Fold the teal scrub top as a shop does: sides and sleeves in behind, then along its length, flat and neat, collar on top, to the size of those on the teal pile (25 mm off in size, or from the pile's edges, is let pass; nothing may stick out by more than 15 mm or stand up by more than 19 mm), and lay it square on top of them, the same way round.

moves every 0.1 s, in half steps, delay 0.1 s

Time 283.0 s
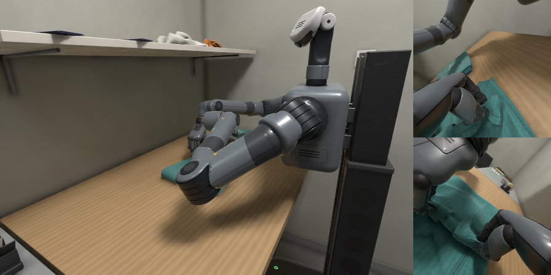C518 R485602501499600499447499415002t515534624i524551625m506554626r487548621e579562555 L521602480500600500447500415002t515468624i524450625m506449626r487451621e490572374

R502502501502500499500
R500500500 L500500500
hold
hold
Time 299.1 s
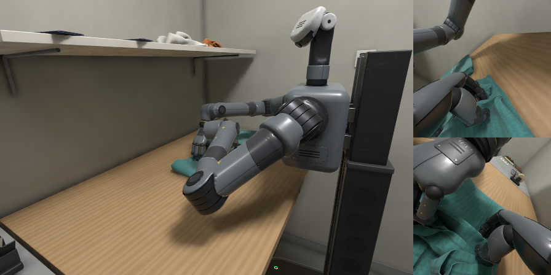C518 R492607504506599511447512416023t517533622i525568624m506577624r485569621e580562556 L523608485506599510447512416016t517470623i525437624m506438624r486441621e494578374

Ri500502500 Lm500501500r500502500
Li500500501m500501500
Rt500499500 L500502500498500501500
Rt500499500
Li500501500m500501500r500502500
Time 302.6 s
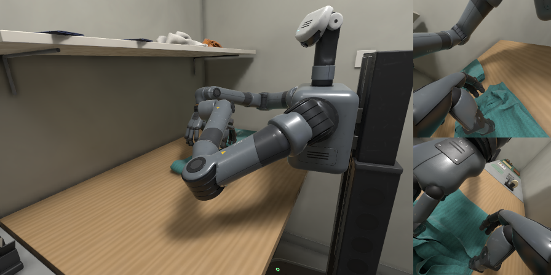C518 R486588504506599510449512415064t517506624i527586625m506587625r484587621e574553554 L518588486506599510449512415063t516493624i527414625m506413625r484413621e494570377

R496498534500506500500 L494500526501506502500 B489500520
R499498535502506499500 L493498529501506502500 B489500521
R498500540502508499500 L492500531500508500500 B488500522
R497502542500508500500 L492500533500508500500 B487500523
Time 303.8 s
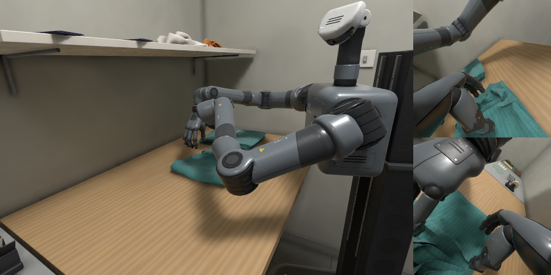C518 R485588501506599511450512414064t517506624i527586625m506587625r484587621e574550547 L517588484506599510450511414063t516493624i527414625m506413625r484413621e516566375

R501500545502510499500 L495498536501510502500 B487500523
R501500545502510499500 L496500534501510502500 B488500521
R503500545500508500500 L498500533502508499500 B489500520
R503500545500508500500 L498500533502508499500 B490500519
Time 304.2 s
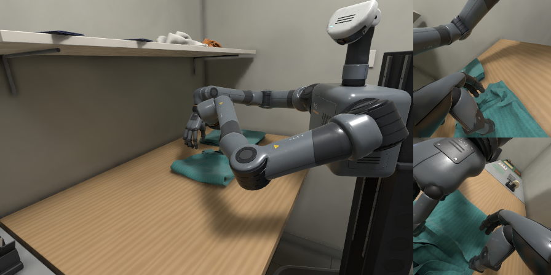C518 R485588501506599511450513414064t517506624i527586625m506587625r484587621e575548545 L518588484506599509450511414063t516493624i527414625m506413625r484413621e524564377

R502500541500508500500 L498500532500508500500 B491500517
R503500536500508500500 L497500530500506500500 B491500515
R505500534500508500500 L499498527501506502500 B492500514
R506498531500506500500 L502498524501506502500 B493500513
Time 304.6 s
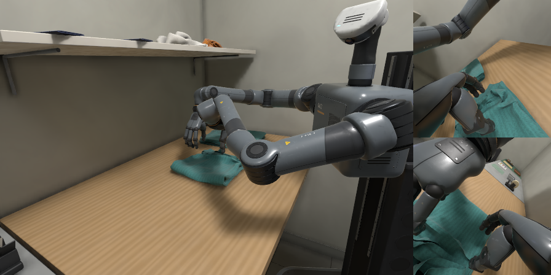C518 R486588502506599511449512415064t517506624i527586625m506587625r484587621e577547545 L518588485506599510449511415063t516493624i527414625m506413625r484413621e531562380

R505498528500506500500 L502500522500506500500 B494500510
R505502526 L501502518500504500500 B495500508
R504502524500504500500 L502500516500504500500 B497500506
R505500517500504500500 L504498514500504500500 B498500504
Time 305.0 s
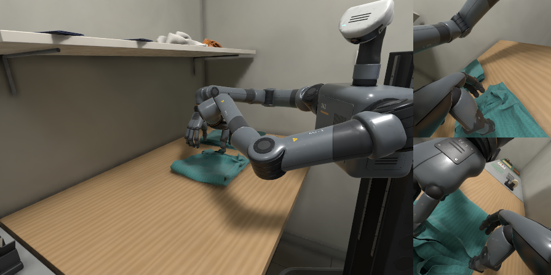C518 R487588504506599511449512415064t517506624i527586625m506587625r484587621e579546544 L519588486506599509448511415063t516493624i527414625m506413625r484413621e535560382

R505500513 L503498512 B499500502
R507500511500502500500 L504500509500502500500
R504498507 L503500505
R503500505500502500500 L503500503
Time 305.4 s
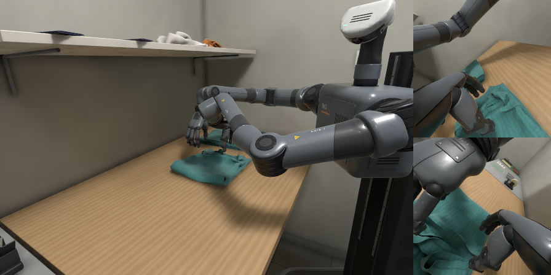C518 R488588506506599510448512416064t517506624i527586625m506587625r484587621e580545545 L519588487506599509447511416063t516493624i527414625m506413625r484413621e537559384

R502500501
R502500501e502494501 L501500502
Re502492501
R500500500
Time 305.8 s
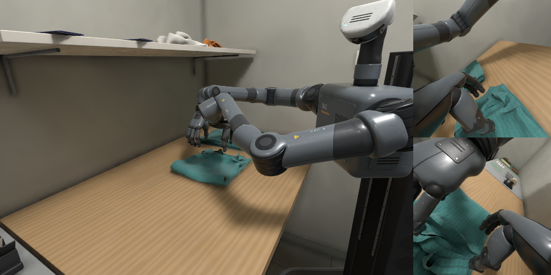C518 R488588507506599510447512416064t517506624i527586625m506587625r484587621e581545545 L520588488506599509447511416063t516493624i527414625m506413625r484413621e537559385

hold
hold
R497500497t500503500i500496500m500495500r500495500 L499500490498488501500t500495500i499505500m500505500r500505500
R492500492 L499500480496476501500
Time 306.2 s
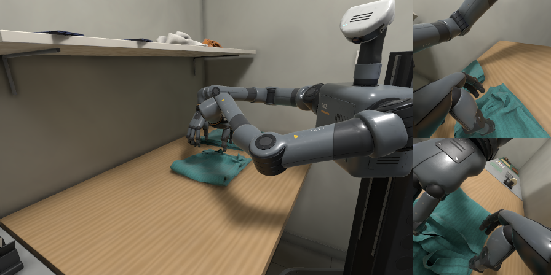C518 R488588507506599510447512416064t517506624i527586625m506587625r484587621e581544546 L520588488506599509448511415063t516493624i527414625m506414625r484413621e537559385

R489500488i500496500m500495500r500495500 L499500473496472501500t500495500i499505500m500505500r500505500
R488498487t500503500i500496500m500497500r500497500 L501500473499470502500i500502500m500501500r500503500
R487500489 L502500475499470502500t501484498i499509499m500504499
R487500489t500503500 L500500475496470501500t500498500i500502500m500501500
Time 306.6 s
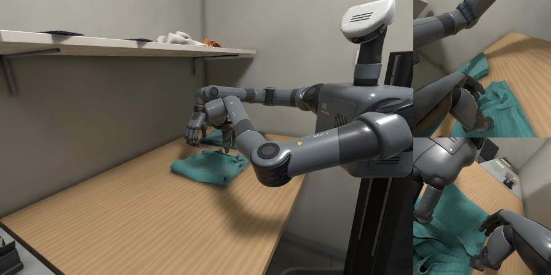C518 R486588505507599510447512416055t517510624i527581625m506581625r484581621e579545544 L520588482503600508467509406052t517488624i527419625m506419625r484419621e536562376

R486500485500502500500t500503500 L500500475496468499500t501487498i499508499m500505499r500501500
R484500486i500498500m500498500 L498500476496468501500t500507501i500496501m500500501
R483500484t500510499i500494499m500496499 L497502474496468501500m500499500
R483500484t500502500i500499500m500499500 L499502473496466499500
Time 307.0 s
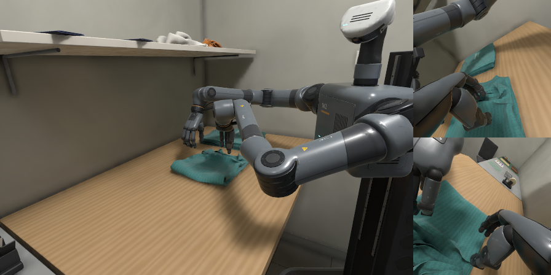C518 R482588502507599510446512417050t517513624i526579625m506580625r484581621e575547542 L519588477501600506491506401042t517481623i526423625m506422624r484420621e536563367

R481500484502500499500t500499500i500502500m500501500 L500500475496466499500t500503500m500499500
R481500482t500496500 L498500476496466499500
R481500482 L495500474496466499500
R481500482500502500500 L496502476496466499500
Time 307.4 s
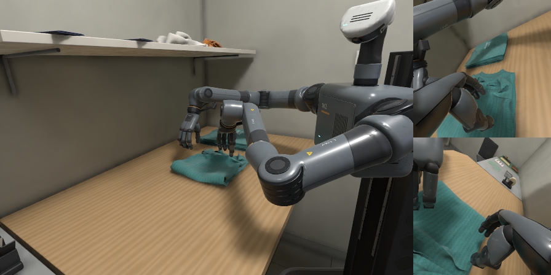C518 R478588498507599511446513417049t517514624i526579625m506579625r484581621e570548540 L519588471500600503517503401050t517486624i527420625m506420625r484420621e537565361

R483500482 L496502476496464499500
R483502482 L496502476496464499500
R483502482 L496500476496464499500
R481502482 L494502479496464499500
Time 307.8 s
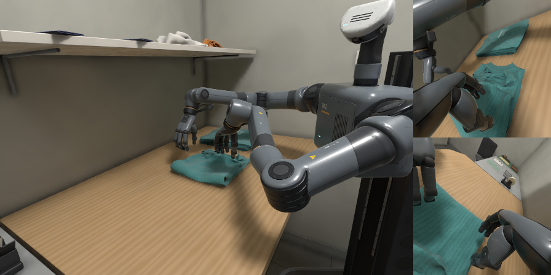C518 R474588494508599511445513417049t517514624i527579625m506580625r484581621e566549536 L518588466501600501543500410050t517486624i527420625m506420625r484420621e539566357

R483502482 L494502479496464499500
R485500481502502499500 L494502479496464499500
R485500481 L493500481495464497500
R485500481 L493500481497464497500e497496505
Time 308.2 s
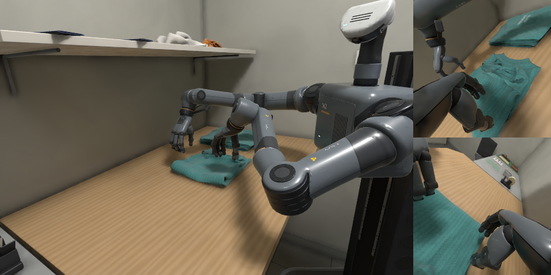C518 R471589490508599511445514418049t517514624i527579625m506580625r484581621e562550533 L516589461502600498566497425050t517486624i527420625m506420625r484420621e539567356

R487502483 L491502482498462499500
R489504482 L489502482496462499500
R489502482 L492502484497464497500
R490502484 L490502484497464497500
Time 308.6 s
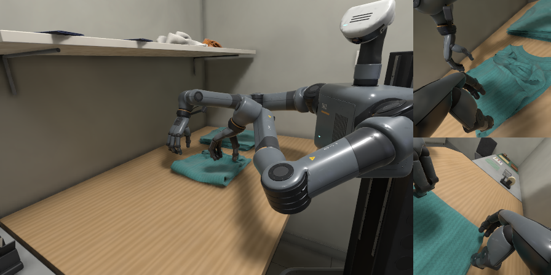C518 R468589486508599511445514418049t517514624i527579625m506580625r484581621e559550530 L514589457505600497584495446050t517486624i527420625m506420625r484420621e539567358

R490502484 L490504484498462499500
R490504484500502500500 L490504484498462499500
R492506484 L490504484499464496500
R492506484 L490504486499464496500
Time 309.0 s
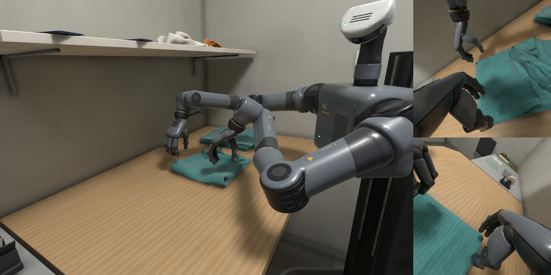C518 R465590483508599511444514418049t517514624i527579625m506580625r484581621e556551527 L512590454507600498596492472050t517486624i527420625m506420625r484420621e539569360

R490506486502500499500 L490506486498464499500
R492506486 L492506486498464499500e499500513
R494508485 L492508486499464498500e494488508
R493508487 L490506486499464498500e491480504
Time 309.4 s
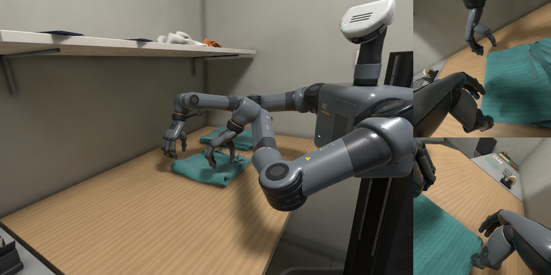C518 R464592480509599512444515418049t517514624i527579625m506580625r484581621e554551524 L510591451510600500600490499050t517486624i527420625m506420625r484420621e539570363

R493508487 L490506486499466496500e489476505
R493508487 L489508488499466498500e489474505
R495508489501502502500 L489508488499466498500e491476504
R496506491 L491506488499466498500e491476506
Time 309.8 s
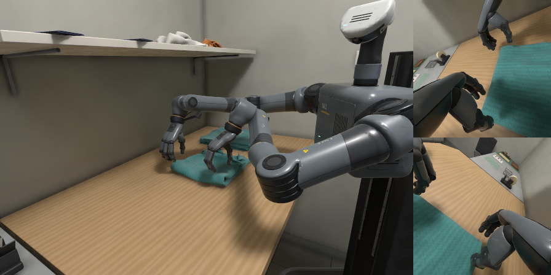C518 R462593477509599512444515419049t517514624i527579625m506580625r484581621e552552522 L508593448511599503596489526050t517486624i527420625m506420625r484420621e537565364

R496508491 L491508490501466498500e491478506
R496508491 L491508490501466498500e491478506
R496508491 L491508488499468498500e491476506
R496506493502500499500 L489508490499470498500e493476506
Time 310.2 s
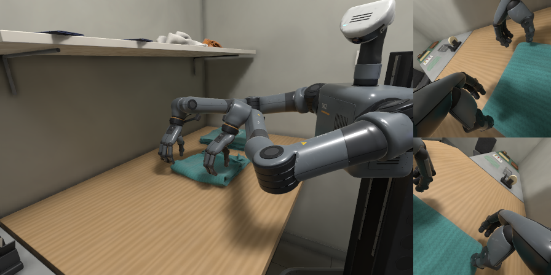C518 R461595475508599512443515419049t517514624i527579625m506580625r484581621e552553521 L506595446512599507586486549050t517486624i527420625m506420625r484420621e535560365

R498506492 L490508492499470498500e494476508
R498506492 L492508492502468499500e494478508
R498506494 L492508492502470499500e494478508
R499504496 L490508492499472498500e494474508
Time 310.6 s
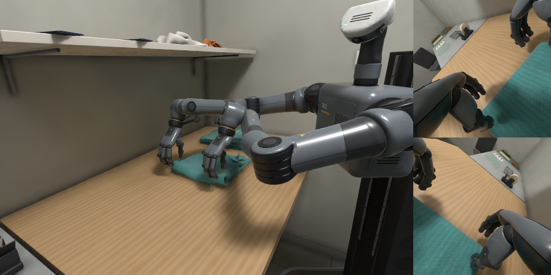C518 R460597474509599513443516419049t517514624i527579625m506580625r484581621e551553519 L504597444510599510572485568050t517486624i527420625m506420625r484420621e534555367

R499504496 L490508494499472498500e494474510
R499506496 L491506496502474499500e494474510
L493504498502484499500
L498500499500494500500
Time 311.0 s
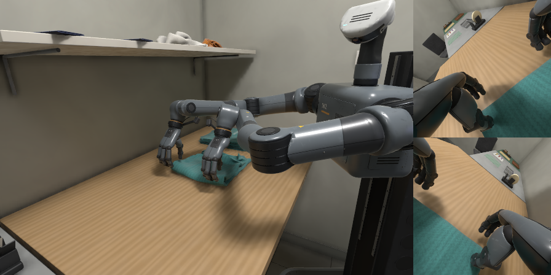C518 R460598473509599513443516419049t517514624i527579625m506580625r484581621e550554519 L501598443509599513557484580050t517486624i527420625m506420625r484420621e533550369

hold
hold
R500504500 L500504500
R500512500 L502510499e498490501
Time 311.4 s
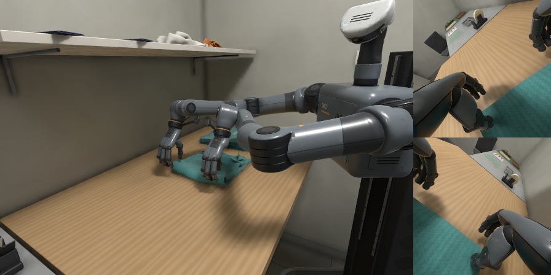C518 R460598473509599513443516419049t517514624i527579625m506580625r484581621e550554519 L501598443509599513556484581050t517486624i527420625m506420625r484420621e533549369

R502518499498500501500 L502516499e498484499
R502520501 L502518499499500502500e498486501
R501520502 L502522501e499492504
R500522500498500501500 L502520501e499490502
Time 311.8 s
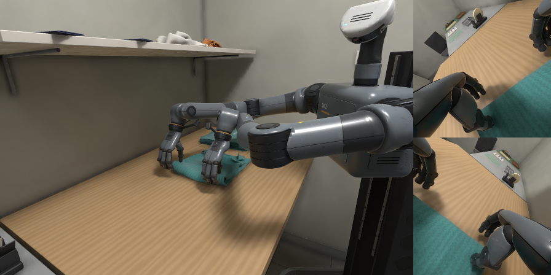C518 R460602473508599512443515419049t517514624i527579625m506580625r484581621e551555519 L502602443508599512557485581050t517486624i527420625m506420625r484420621e532547369

R502524499 L502520499498500501500e499492504
R502522499498500501500 L502520499e499492504
R500516500 L502516501e499490504
R501514502 L502512499e499488502
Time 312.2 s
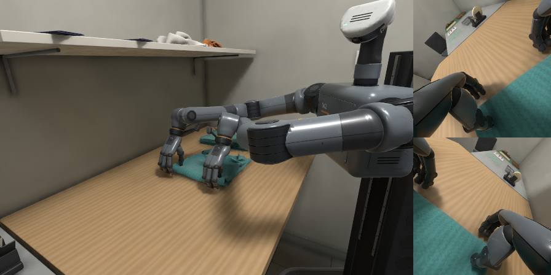C518 R460606473508599511443514419049t517514624i527579625m506580625r484581621e551557519 L502607443508599511557486581050t517486624i527420625m506420625r484420621e532545370

R502508499
R502504499 L500504500
L500502500
hold
hold
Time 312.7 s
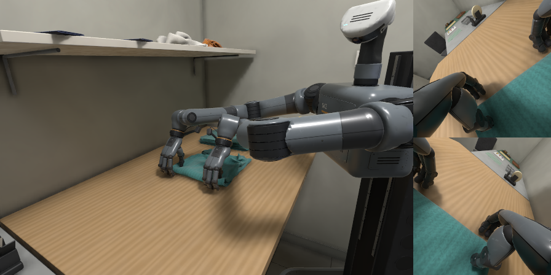C518 R460608473508599511443514419049t517514624i527579625m506580625r484581621e552558519 L502608443508599511557486581050t517487624i527420625m506420625r484420621e532544371

R500502500 L500504500
R500504500 L500506500
R500506500 L500506500t499499500
Lt499499500
hold
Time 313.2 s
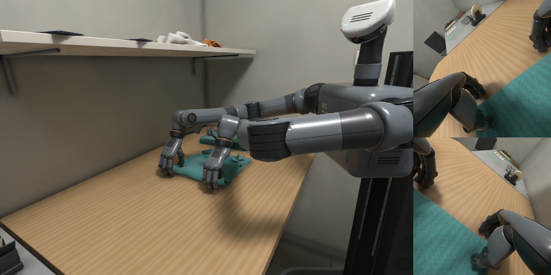C518 R460609473508599511443514419049t517514624i527579625m506580625r484581621e552558519 L502608443508599511557486581050t517487624i527420625m506420625r484420621e532544371

hold
R500502500 L500504500
R500504500 L500506500
hold
Rt500499500
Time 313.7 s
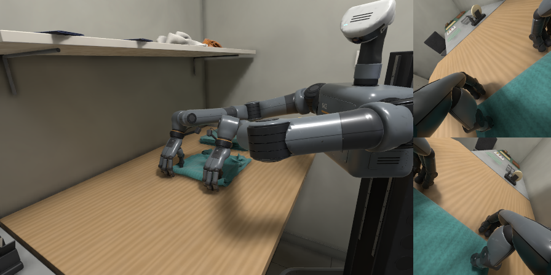C518 R460609473508599511443514419049t517514624i527579625m506580625r484581621e552559519 L502609443508599511557486581050t517487624i527420625m506420625r484420621e532544371

Li500500499
Ri500501500 L502504499498500501500t500499500
hold
L500502500
Rm500501500
